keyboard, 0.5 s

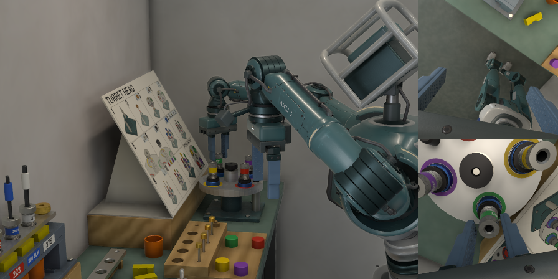R 23 524 2007, 0 100 1, -82 1 -57, 33. L 102 377 1234, 0 100 0, -16 0 99, 110. Base. Camera 1670, 0 23 97, 100 1 0

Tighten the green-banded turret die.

R> q64 l1
